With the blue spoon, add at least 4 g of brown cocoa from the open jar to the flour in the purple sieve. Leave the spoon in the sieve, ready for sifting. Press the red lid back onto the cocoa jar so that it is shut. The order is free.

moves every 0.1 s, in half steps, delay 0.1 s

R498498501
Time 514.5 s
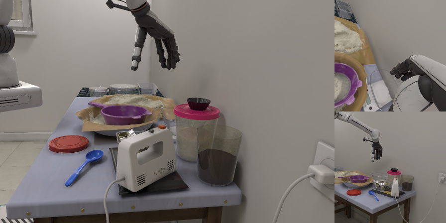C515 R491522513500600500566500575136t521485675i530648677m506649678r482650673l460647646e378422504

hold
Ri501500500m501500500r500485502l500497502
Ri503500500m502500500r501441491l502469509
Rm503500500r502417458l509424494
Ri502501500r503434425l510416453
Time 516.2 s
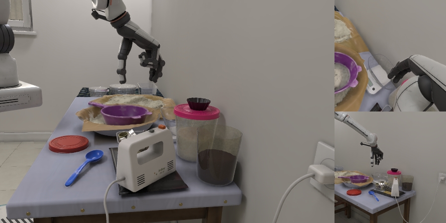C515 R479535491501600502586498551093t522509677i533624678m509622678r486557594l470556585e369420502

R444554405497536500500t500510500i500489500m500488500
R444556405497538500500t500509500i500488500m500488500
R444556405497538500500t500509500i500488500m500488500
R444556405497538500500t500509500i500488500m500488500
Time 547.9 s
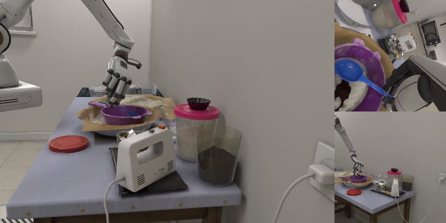C515 R449567537459589480546502411010t521548677i533579678m509581678r486561580l469559573e392434539

R492524499505506490500
R494518500503504492500
R494512500503502495500
R497506500
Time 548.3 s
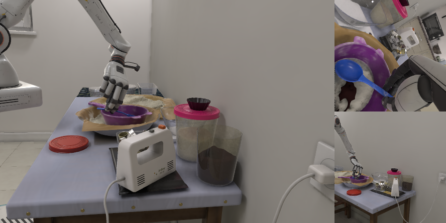C515 R448573538465593485543502410010t521548677i533579678m509581678r486561580l469559573e392434539

hold
hold
hold
hold
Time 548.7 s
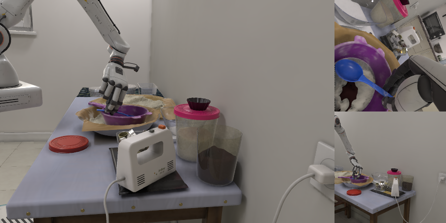C515 R447574538466593486543502410010t521548677i533579678m509581678r486561580l469559573e392434539

hold
R497498500
hold
hold
hold
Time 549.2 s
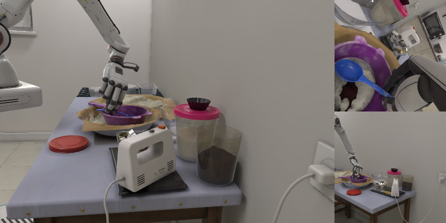C515 R447573538466593486543502410010t521548677i533579678m509581678r486561580l469559573e392434539

hold
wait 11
R498500501t502514496i499494497m500496498
R500502500498500501500t501506499i500497499m500498500
R500502500t500499500i500501500m499500500
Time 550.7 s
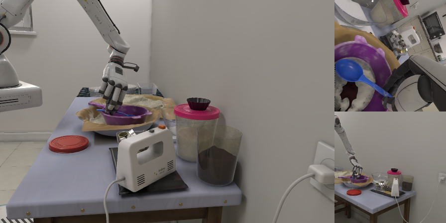C515 R447574538466593486543502410011t521548677i534580678m509581678r486561580l469559573e392434539

R499502498500500503500t500499500m500501500
R499502498500500503500t500499499i499502500m500502499
R499500498t500498500i500502500m500503500
Rt500496500i500505500m500505500r500500501l500500501
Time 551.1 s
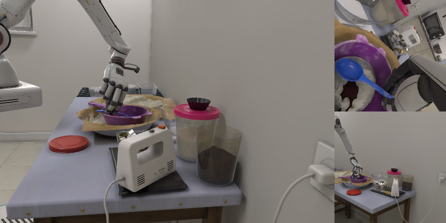C515 R447574538464592485543502410015t520546677i533582678m509583678r486561580l469559573e393435540

Rt501493500i500510500m500509500r500498506l500500504
Rt501496500r500498505l501497507
Rr500498509l502495506
Rm501503500l501497505
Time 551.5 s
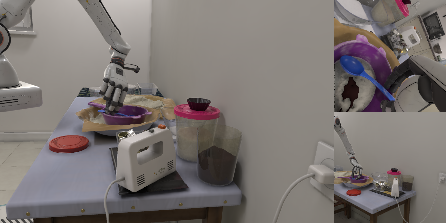C515 R447574538464592485543502410030t521540677i533592678m508592678r486558587l469556579e393435540

Rr500499506l501499504
hold
Rm500501501r500500502l501500502
Rr500500501
